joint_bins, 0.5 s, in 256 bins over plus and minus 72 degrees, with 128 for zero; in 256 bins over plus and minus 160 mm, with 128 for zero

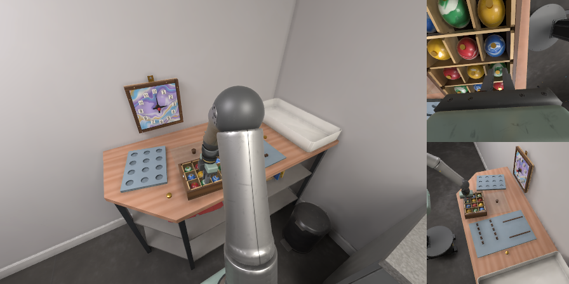R joints 19 28 2 114 12 42 71, 480 -103 68, -1 16 -99, -99 11 3, 19. Torso joints 530. Camera 9 109 704, 69 -37 -62, -47 -88 0

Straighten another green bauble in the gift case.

128 128 128 128 128 128 128 18 128
